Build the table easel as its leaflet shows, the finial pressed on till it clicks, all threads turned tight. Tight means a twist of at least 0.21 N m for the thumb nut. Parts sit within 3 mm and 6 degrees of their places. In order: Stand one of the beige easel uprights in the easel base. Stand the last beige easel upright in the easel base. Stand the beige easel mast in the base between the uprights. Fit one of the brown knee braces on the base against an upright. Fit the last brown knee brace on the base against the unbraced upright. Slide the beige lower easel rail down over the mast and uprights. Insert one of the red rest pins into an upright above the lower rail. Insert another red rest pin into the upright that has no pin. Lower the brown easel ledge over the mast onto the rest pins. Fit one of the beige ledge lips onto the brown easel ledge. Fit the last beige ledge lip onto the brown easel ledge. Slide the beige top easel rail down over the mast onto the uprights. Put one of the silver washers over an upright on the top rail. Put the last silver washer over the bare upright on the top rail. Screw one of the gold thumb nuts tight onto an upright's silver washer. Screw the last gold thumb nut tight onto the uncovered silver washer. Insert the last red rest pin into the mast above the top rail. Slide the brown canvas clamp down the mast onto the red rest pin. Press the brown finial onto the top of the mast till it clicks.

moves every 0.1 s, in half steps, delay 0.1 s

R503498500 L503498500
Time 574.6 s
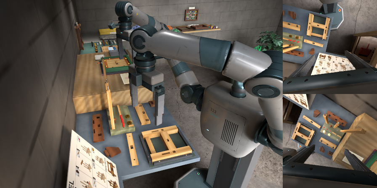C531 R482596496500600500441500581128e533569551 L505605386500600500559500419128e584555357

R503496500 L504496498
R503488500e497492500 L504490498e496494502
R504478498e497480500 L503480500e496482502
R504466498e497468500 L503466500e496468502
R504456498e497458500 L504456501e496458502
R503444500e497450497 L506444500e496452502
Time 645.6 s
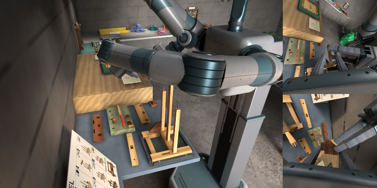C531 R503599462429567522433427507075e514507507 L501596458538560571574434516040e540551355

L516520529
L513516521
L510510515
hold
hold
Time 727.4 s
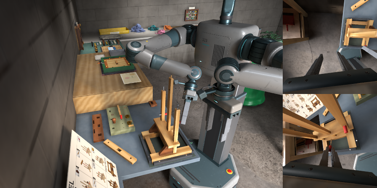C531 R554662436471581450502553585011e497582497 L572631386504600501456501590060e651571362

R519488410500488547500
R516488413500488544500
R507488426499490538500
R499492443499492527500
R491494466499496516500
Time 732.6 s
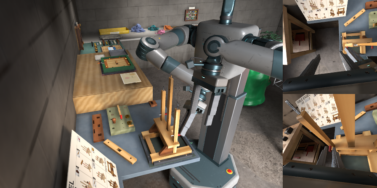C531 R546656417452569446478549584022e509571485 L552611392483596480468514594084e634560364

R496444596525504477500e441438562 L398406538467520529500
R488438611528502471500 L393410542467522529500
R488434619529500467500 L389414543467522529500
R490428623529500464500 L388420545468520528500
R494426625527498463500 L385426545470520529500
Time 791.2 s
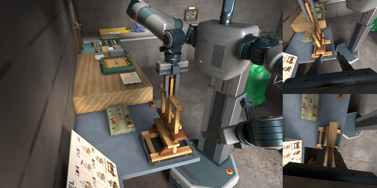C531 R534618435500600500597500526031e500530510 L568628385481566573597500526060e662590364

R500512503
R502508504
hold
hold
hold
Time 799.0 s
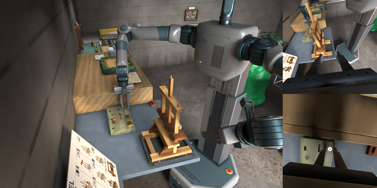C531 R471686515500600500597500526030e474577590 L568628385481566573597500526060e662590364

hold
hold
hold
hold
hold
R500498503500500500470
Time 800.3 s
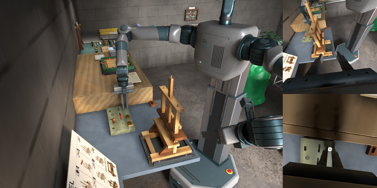C531 R471686515500600500597500526016e474577590 L568628385481566573597500526060e662590364

R501448487
R504426473497500500500
R506406453497502500500
R509396439496502499500e496448463
R511390428496502499500
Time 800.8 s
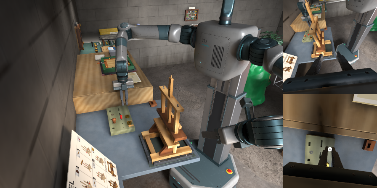C531 R471673510500600499597501525016e474570588 L568628385481566573597500526060e662590364

R514386425496502499500
R521384426
R527384429497502500500
R532384431497502500500
R538386434e504440446
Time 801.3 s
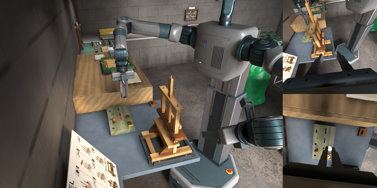C531 R475649494500600496597501524016e474558578 L568628385481566573597500526060e662591364

R541386437e507438446
R547386440499500499500e512434445
R557390441
R564392442
R572400442
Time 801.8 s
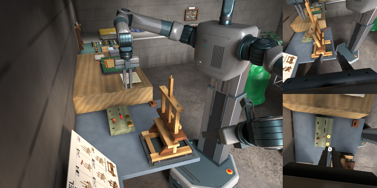C531 R484626481500600495597501524016e477544567 L568628385481566573597500526060e662590364

R581410442
R591424440501500499500e527446420
R600440438501498499500e531448413
R609460438503498500500
R615480441503498500500
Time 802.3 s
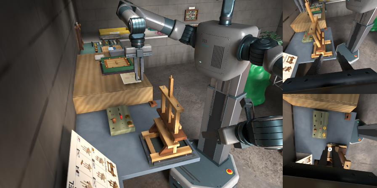C531 R502609468501600496597500524016e482532551 L568628385481566573597500526060e662590364

R616496445504498501500
R613508451506498500500
R595518461
R572524474503498500500
R542522488e512504462
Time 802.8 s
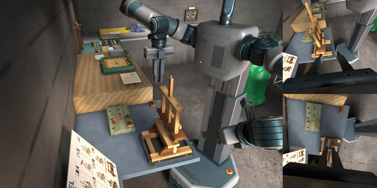C531 R525610456500600500597500525016e490529532 L568628385481566573597500526060e662590364

R520516497e505504480
R506510503e501502493
hold
hold
hold
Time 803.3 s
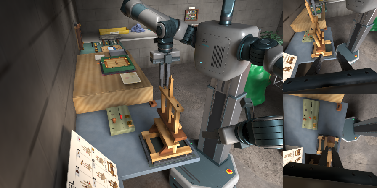C531 R529613455500600500597500526016e490529530 L568628385481566573597500526060e662590364

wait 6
R500498506
hold
hold
hold
hold
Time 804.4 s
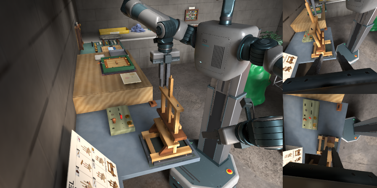C531 R529613456500600500597500526016e490529530 L568628385481566573597500526060e662590364

R501500501
R503502500
R501506499
R501508501
R500512503
R500512503
R502514504
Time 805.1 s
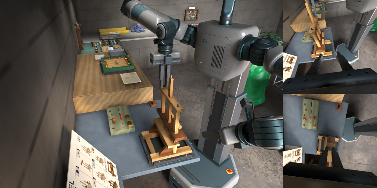C531 R529615455500600500597500526016e490530529 L568628385481566573597500526060e662590364

R502512504
R502508504
hold
hold
R500502503500500500511
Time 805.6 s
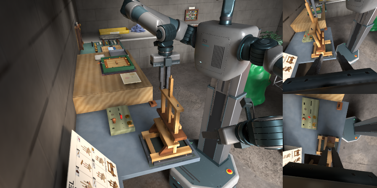C531 R529616455500600500597500526016e490531529 L568628385481566573597500526060e662590364

hold
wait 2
R500500503
R499490504
R497474506
R489450512
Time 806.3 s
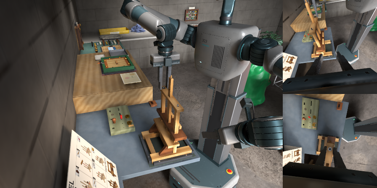C531 R529615455500600500597500526027e490530529 L568628385481566573597500526060e662590364

R475432518
R448432534
R423446546
R399468559e471508583
R387490563500500500503e468520586
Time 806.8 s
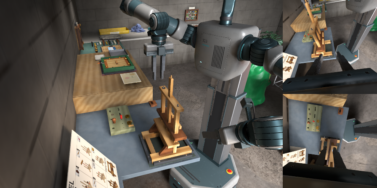C531 R517604461500600500597500526027e487528541 L568628385480566573597500526060e662590364

R383510565e467530584
R385530565e468540577
R392548563
R398566560
R406582554
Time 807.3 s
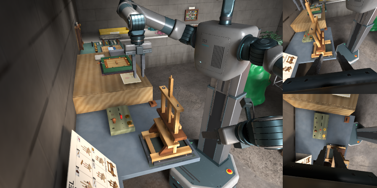C531 R493610474500600500597500526030e480536558 L568628385481566573597500526060e662590364

R411592550
R419602547
R425606544e480564533
R430612541e482564527
R432612540e484566523
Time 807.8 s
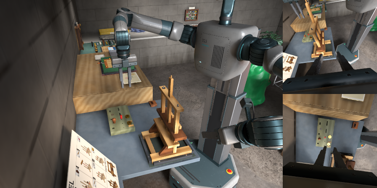C531 R476632483500600500597500526030e475549567 L568628385481566573597500526060e662590364

R436616538e485570519
R437616537e488566516
R439618538
R439616535
R440618537
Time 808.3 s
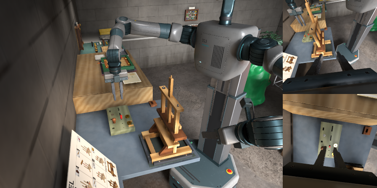C531 R462656490501600500597499526030e472563571 L568628385481566573597500526060e662590364

R443614534
R448604531
R458588526
R472562518
R486536509
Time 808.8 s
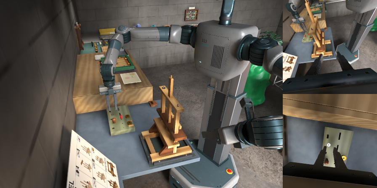C531 R452677496501600500597499526030e472576572 L568628385481566573597500526060e662590364

R496516504
hold
hold
hold
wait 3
R501498501
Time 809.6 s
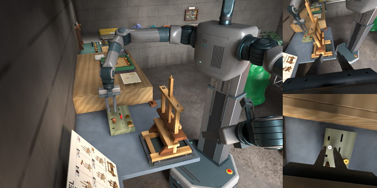C531 R451680496500600500597500526030e472577571 L568628385481566573597500526060e662590364

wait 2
R501500501
R501504501
R501510501
R501512501
R501514501e500504489
R501512501
R501512501
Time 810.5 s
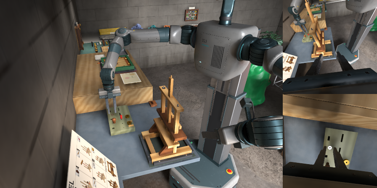C531 R451682496500600500597500526030e472578570 L568628385481566573597500526060e662590364

R501512501
R501514501
R500514503
R500514503
R500512503
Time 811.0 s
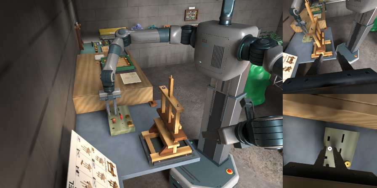C531 R451685496500600500597500526030e472580570 L568628385481566573597500526060e662590364

R501510501
R501498501
hold
hold
hold
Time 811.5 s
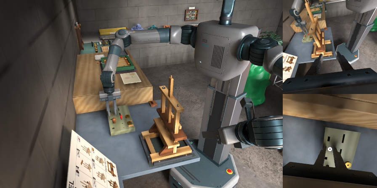C531 R451686496500600500597500526030e472580569 L568628385481566573597500526060e662590364

hold
hold
R502498504500500500470
hold
hold
hold
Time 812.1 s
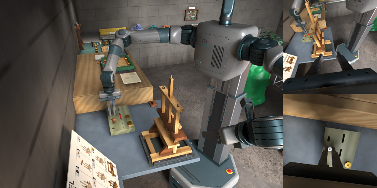C531 R451686496500600500597500526016e472580570 L568628385481566573597500526060e662590364

R501498501
hold
hold
R501488501
R501474499
R503450486
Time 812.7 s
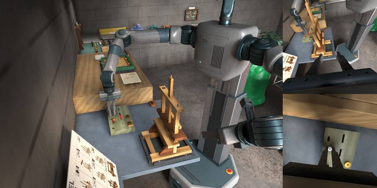C531 R451684495500600500597500526016e472579570 L568628385481566573597500526060e662590364

R506430470497500500500
R510412449
R515404432497500500500
R519398419497502500500
R524398415497502500500e506450436
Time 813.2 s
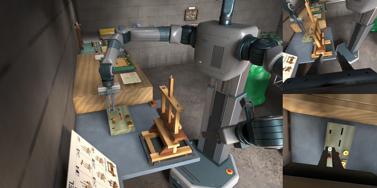C531 R453667485500600498597501526016e472571564 L568628385481566573597500526060e662590364

R528396416497502500500
R532396417497502500500
R536396419
R542398421496500499500
R546398423
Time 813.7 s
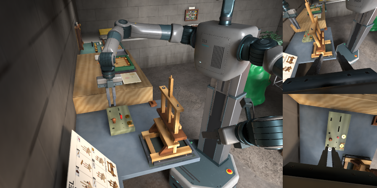C531 R461644465500600496597501524016e474560552 L568628385481566573597500526060e662590364

R552398425
R556400427497502500500e524446434
R562402429
R568406429
R573408432
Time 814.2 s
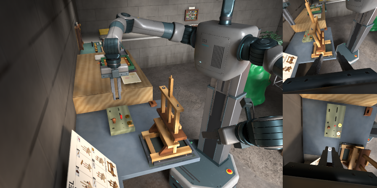C531 R472625451500600495597501524016e479549539 L568628385481566573597500526060e662590364

R581416433
R588422434
R595432433
R602442434501498499500
R609454435e551470421
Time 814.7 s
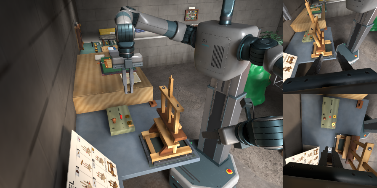C531 R491610436500600495597501524016e487540525 L568628385481566573597500526060e662590364

R612466438e553474421
R618480441501498499500e555480422
R620492444
R623500446503498500500
R623508452
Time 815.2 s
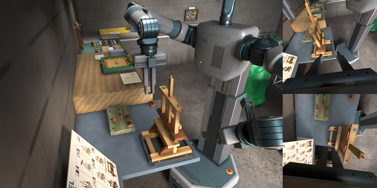C531 R515606423500600497597500525016e498535509 L568628385481566573597500526060e662590364

R622514456503498500500
R618518463503498500500
R598522472503498500500
R573524481503500500500
R542522491
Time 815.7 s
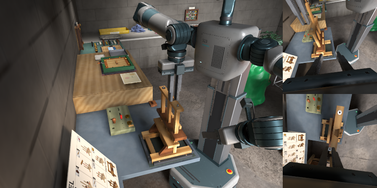C531 R538610415500600500597500526016e510536496 L568628385481566573597500526060e662590364

R518518498
hold
R502504504
hold
hold
hold
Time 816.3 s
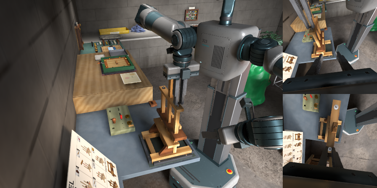C531 R540613414500600500597500526016e511537494 L568628385481566573597500526060e662590364

hold
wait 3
R500498506
hold
hold
hold
